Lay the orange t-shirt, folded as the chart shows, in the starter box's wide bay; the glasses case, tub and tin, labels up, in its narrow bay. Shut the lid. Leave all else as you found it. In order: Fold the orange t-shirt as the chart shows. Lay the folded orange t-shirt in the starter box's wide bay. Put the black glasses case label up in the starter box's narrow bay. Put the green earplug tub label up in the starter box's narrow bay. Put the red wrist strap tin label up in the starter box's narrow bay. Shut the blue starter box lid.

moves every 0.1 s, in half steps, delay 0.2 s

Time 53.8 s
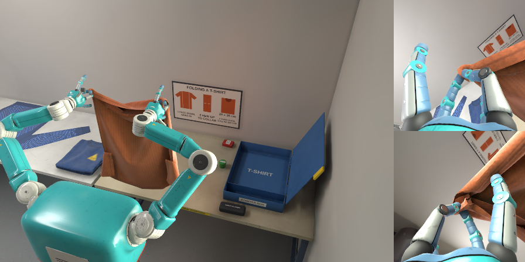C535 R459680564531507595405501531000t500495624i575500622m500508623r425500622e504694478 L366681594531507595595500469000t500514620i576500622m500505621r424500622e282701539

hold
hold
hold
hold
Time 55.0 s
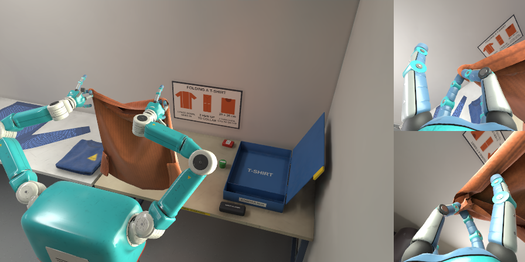C535 R459680564531507595405501531000t500495624i575500622m500508623r425500622e504694478 L366681594531507595595500469000t500514620i576500622m500505621r424500622e282701539

hold
hold
hold
hold
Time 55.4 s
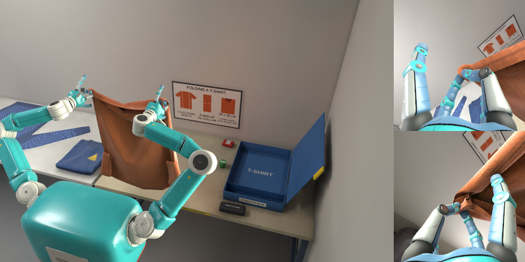C535 R459680564531507595405501531000t500495624i575500622m500508623r425500622e504694478 L366681594531507595595500469000t500514620i576500622m500505621r424500622e282701539

hold
hold
hold
hold
hold
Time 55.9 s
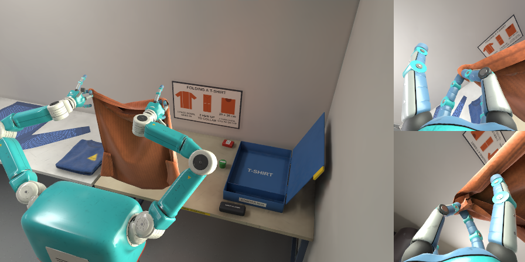C535 R459680564531507595405501531000t500495624i575500622m500508623r425500622e504694478 L366681594531507595595500469000t500514620i576500622m500505621r424500622e282701539

hold
hold
R498500494 L498500494
R497506490 L497506490
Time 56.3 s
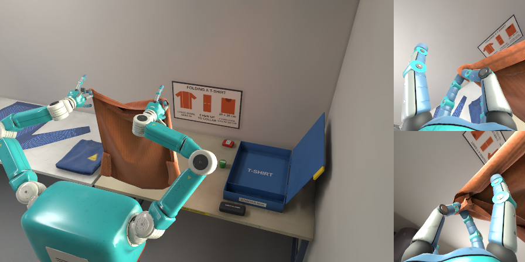C535 R459680564531507595405501531000t500495624i575500622m500508623r425500622e504694478 L366681594531507595595500469000t500514620i576500622m500505621r424500622e282701539

R495512485498500501500 L493512485498500501500
R493516479 L491518480
R491522473498500501500 L490524476498500501500
R490528470 L488530475496500501500
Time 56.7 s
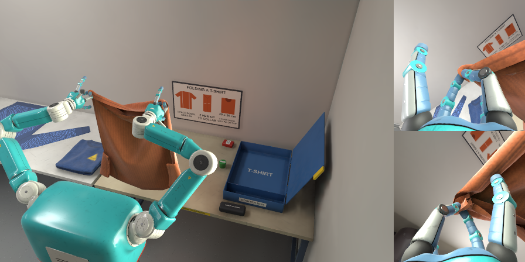C535 R459683562531508595405501531000t500495624i575500622m500508623r425500622e505695477 L366683592531508595595500469000t500514620i576500622m500505621r424500622e280702538

R491532471497502503500 L488532475
R492534475 L490532476498500501500
R494534481496500501500 L493534483496500501500
R498534486496500501500 L497536490
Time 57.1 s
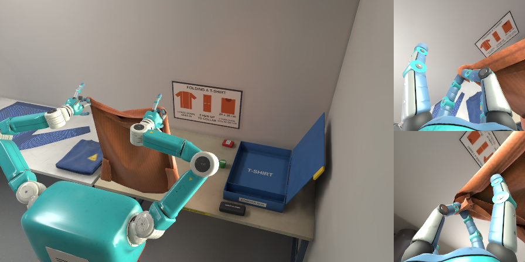C535 R457690556531510595405500531000t500495624i575500622m500508623r425500622e506695476 L363690586531510595595500469000t500514620i576500622m500505621r424500622e277704537

R498536494496500501500 L498536494496500501500
R497538499496500501500 L499540496496500501500
R497542499496500501500e504506505 L497544499496500501500
R499546498496500501500 L499546498496500501500
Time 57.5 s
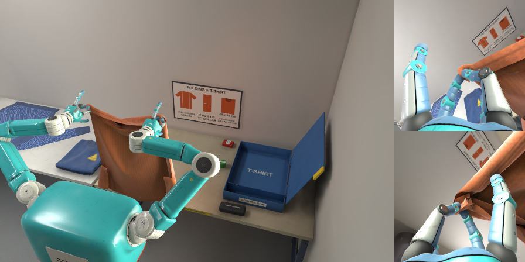C535 R456697554531512594405500531000t500495624i575500622m500508623r425500622e507697476 L363698585531512594595500469000t500514620i576500622m500505621r424500622e276705537

R501548497496500501500 L499548498496500501500
R499550498496500501500 L500548500496500501500e494508502
R500548500496500501500 L500548500496500501500
R499546498496500501500 L499544498496500501500
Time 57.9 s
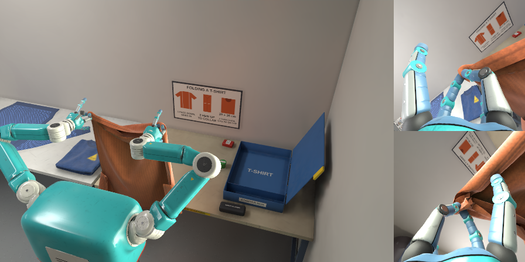C535 R456709554531516594405500531000t500495624i575500622m500508623r425500622e508700479 L363710585531515594595500469000t500514620i576500622m500505621r424500622e274708538

R499544498496500501500 L499544498496500501500
R499540498496500501500 L499540498496500501500
R499530498 L499528498496500501500e502526520
R499520498498500501500 L501518497e506550538
